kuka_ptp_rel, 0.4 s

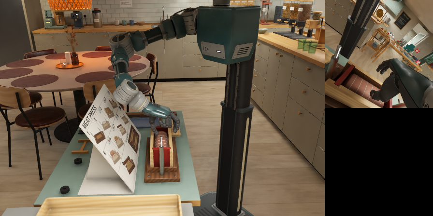R joints 73 25 -103 89 126 -69 -98, 366 42 124, -17 11 -98, -82 53 20, 57, tips 15 11 124, 24 83 125, 6 83 125, -10 40 66, -21 39 60. Torso joints 810. Base. Camera 913 835 622, -52 -77 -38, -82 57 -2

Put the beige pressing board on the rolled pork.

PTP_REL {A1 0.07, A2 0.85, A3 -0.02, A4 1.64, A5 -0.38, A6 0.54, A7 0.67}
GRIP(66.9)
SET_thumb({thumb_x 0.4, thumb_y -4.6, thumb_z 0.0})
SET_index({index_x 0.0, index_y 4.8, index_z 0.0})
SET_middle({middle_x 0.0, middle_y 4.8, middle_z 0.0})
